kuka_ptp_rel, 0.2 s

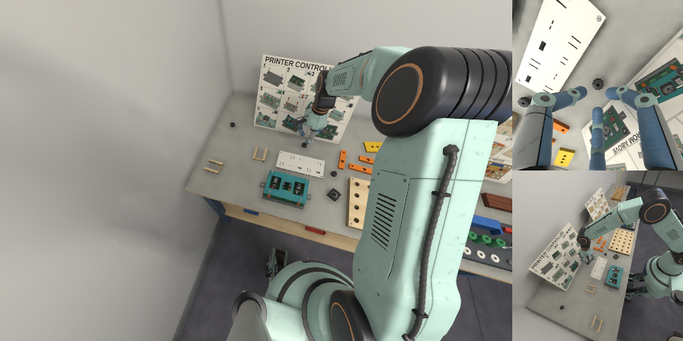R joints -14 38 85 -1 50 8, 544 142 78, 0 1 -100, 99 12 0, 32, tips 0 -26 146, 20 11 145, -20 12 145. Torso joints 288. Base. Camera 32 227 669, 44 13 -89, 28 -96 0

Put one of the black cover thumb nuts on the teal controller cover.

PTP_REL {A1 0.00, A2 2.17, A3 -0.55, A4 -0.61, A5 -1.25, A6 0.84}
GRIP(37.8)
